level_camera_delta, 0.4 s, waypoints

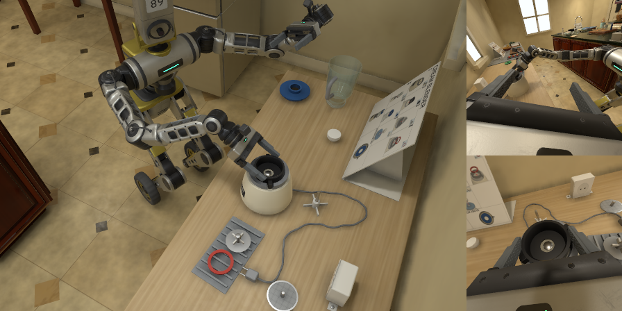R 94 898 702, 76 50 -41, -46 -2 -89, 91. L 168 754 1113, -70 12 -70, -61 39 69, 110. Base. Camera 1047, -1 77 64, 100 1 0

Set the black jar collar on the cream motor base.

R526502550501515499488 L500500500500500500500
